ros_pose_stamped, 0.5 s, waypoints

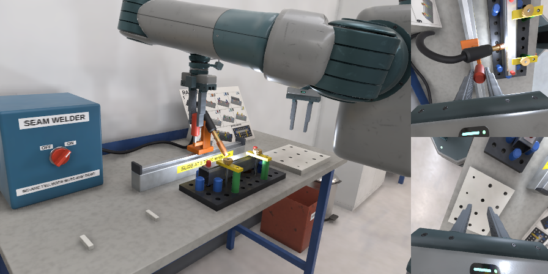R 450 -397 158, 0 0 -100, 96 30 0, 44. L 625 29 201, 0 1 -100, -100 0 0, 30. Base. Camera -98 726 444, 67 -69 -28, -71 -71 6
right_pose: {position: {x: 0.4503, y: -0.3967, z: 0.1579}, orientation: {x: -0.593, y: -0.805, z: -0.001, w: 0.000}}
right_gripper: {position: 0.0436}
left_pose: {position: {x: 0.6246, y: 0.0295, z: 0.2009}, orientation: {x: -0.706, y: 0.709, z: 0.002, w: 0.002}}
left_gripper: {position: 0.0297}
base: {forward: 0.0000, left: 0.0000, turn_left: 0.000}

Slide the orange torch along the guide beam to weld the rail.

right_pose: {position: {x: 0.4506, y: -0.3971, z: 0.1575}, orientation: {x: -0.593, y: -0.805, z: -0.001, w: 0.000}}
left_pose: {position: {x: 0.6249, y: 0.0222, z: 0.2009}, orientation: {x: -0.705, y: 0.709, z: 0.002, w: 0.000}}
left_gripper: {position: 0.0004}
